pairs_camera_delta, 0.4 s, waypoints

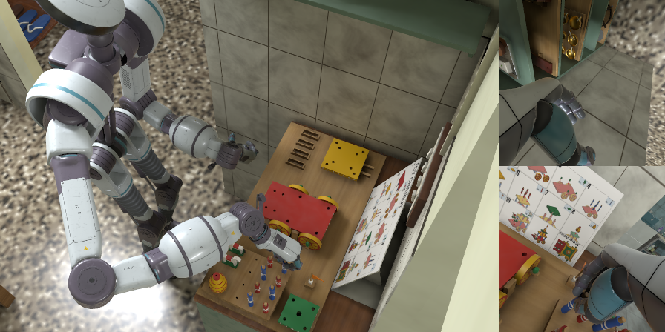R 110 293 1722, 3 54 84, 90 36 -26, 4, tips 22 45 152, 34 66 154, 8 72 154. L -39 -101 2292, -15 -59 79, -72 -48 -49, 56, tips 22 -19 153, 30 -96 155, 6 -96 154. Base. Camera 2585, -3 -54 -84

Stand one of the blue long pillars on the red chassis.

R: position x=+22 y=-55 z=-27 rotation rx=-0.1 ry=+0.0 rz=-0.3 grip=-4 thumb thumb_x=+2 thumb_y=+14 thumb_z=-5 index index_x=-2 index_y=-7 index_z=-3 middle middle_x=+0 middle_y=-8 middle_z=-3 | L: position x=+0 y=+0 z=+0 thumb thumb_x=+0 thumb_y=+0 thumb_z=+0 index index_x=+0 index_y=+0 index_z=+0 middle middle_x=+0 middle_y=+0 middle_z=+0 | base forward=+0 left=+0 turn_left=+0.0
